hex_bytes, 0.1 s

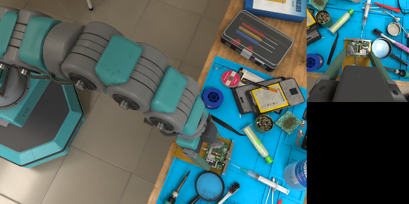R 137 655 132, 44 88 -17, -37 0 -93, 66. Camera 683, 1 93 36, 100 -1 0

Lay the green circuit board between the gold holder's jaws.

800800800800800800000
